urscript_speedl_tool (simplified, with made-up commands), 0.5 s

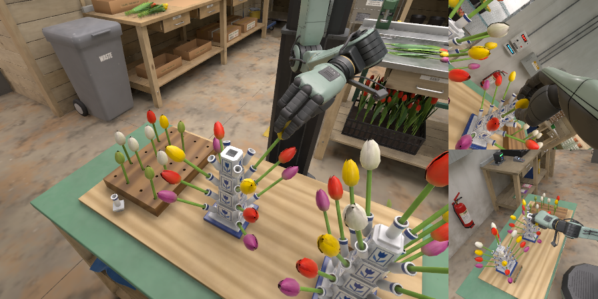R 137 333 451, -58 80 -14, -54 -50 -67, 19, tips 20 36 148, 31 74 150, 8 75 150, -13 50 71. Camera 1431, -1 66 76, 100 2 0

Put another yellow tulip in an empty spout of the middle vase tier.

speedl(in_tool([0.003, -0.006, 0.029, -0.03, -0.02, 0.00]), a=5)
rq_move(245)
set_thumb([0.000, -0.002, 0.001])
set_index([0.000, 0.000, 0.000])
set_middle([0.000, 0.000, 0.002])
set_ring([0.000, 0.000, 0.000])
